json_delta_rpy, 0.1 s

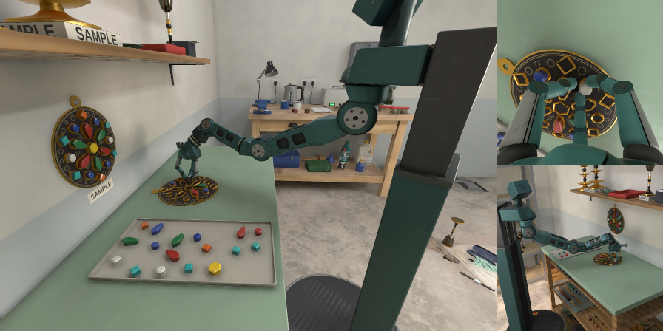R 680 241 26, 8 16 -98, -46 -87 -18, 19, tips 0 -15 150, 17 10 152, -17 10 152. Base. Camera -153 714 478, 63 -66 -40, -72 -69 0

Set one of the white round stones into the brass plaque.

{"arm": {"grip": 0.12, "thumb": {"thumb_x": 0.0, "thumb_y": -4.1, "thumb_z": 1.0}, "index": {"index_x": 3.8, "index_y": 2.1, "index_z": 1.1}, "middle": {"middle_x": -3.7, "middle_y": 2.0, "middle_z": 1.2}}}
